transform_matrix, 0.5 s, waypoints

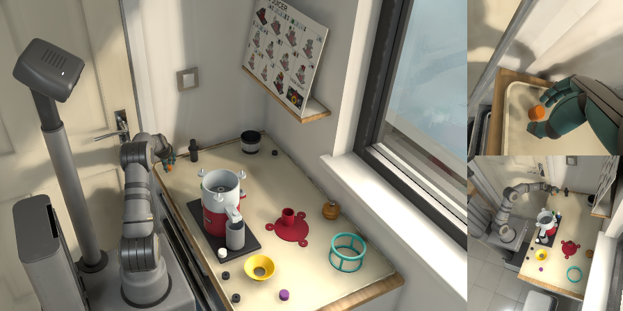R 310 526 25, 0 -1 -100, 63 78 0, 37, tips 13 15 104, 18 64 105, 3 64 105. Base. Camera -56 -840 1177, 34 71 -62, 90 -43 0
matrix: -0.775 0.631 0.001 0.310 0.631 0.775 -0.006 0.526 -0.005 -0.004 -1.000 0.025; gripper: 0.037; thumb: 0.013 0.015 0.104; index: 0.018 0.064 0.105; middle: 0.003 0.064 0.105
base: 0.000 0.000 0.000

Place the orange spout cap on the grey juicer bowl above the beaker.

matrix: -0.775 0.631 0.001 0.310 0.631 0.775 -0.005 0.526 -0.004 -0.003 -1.000 0.022; gripper: 0.011; thumb: 0.013 0.028 0.104; index: 0.018 0.051 0.105; middle: 0.003 0.050 0.105
